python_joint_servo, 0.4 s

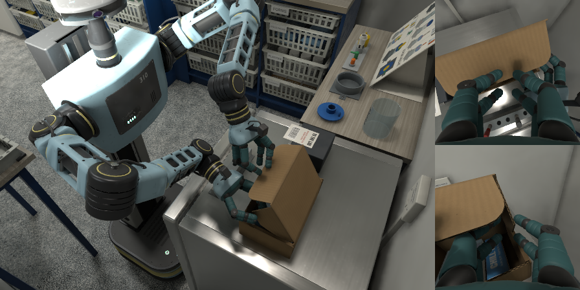R joints 106 17 -125 116 -158 98 47, 554 -94 125, 95 -24 -22, -28 -94 -17, 19, tips 19 -18 131, 19 18 131, -19 19 131, -19 -17 131. L joints 127 23 -112 108 -90 59 -24, 509 -2 187, 51 -19 -84, -35 -94 0, 15, tips 18 16 131, 19 -16 131, -19 -16 131, -19 16 131. Torso joints 646. Base. Camera 701 -459 855, -37 53 -76, 85 52 -5
right.servo_j([1.846, 0.300, -2.187, 2.033, -2.764, 1.710, 0.825])
right.gripper.move(0.019)
right.move_thumb(0.019, -0.018, 0.131)
right.move_index(0.019, 0.018, 0.131)
right.move_middle(-0.019, 0.019, 0.131)
right.move_ring(-0.019, -0.017, 0.131)
left.servo_j([2.214, 0.403, -1.959, 1.879, -1.574, 1.021, -0.421])
left.gripper.move(0.015)
left.move_thumb(0.018, 0.016, 0.131)
left.move_index(0.019, -0.016, 0.131)
left.move_middle(-0.019, -0.016, 0.131)
left.move_ring(-0.019, 0.016, 0.131)
torso.move(0.646)
base.move(0.000, 0.000, 0.000)

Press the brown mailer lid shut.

right.servo_j([2.076, 0.671, -2.271, 2.365, -2.693, 1.409, 0.734])
right.move_ring(-0.019, -0.017, 0.130)
left.servo_j([2.213, 0.401, -1.959, 1.873, -1.571, 1.023, -0.424])
left.gripper.move(0.020)
left.move_thumb(0.019, 0.015, 0.131)
left.move_index(0.019, -0.020, 0.133)
left.move_middle(-0.019, -0.015, 0.131)
left.move_ring(-0.019, 0.015, 0.131)
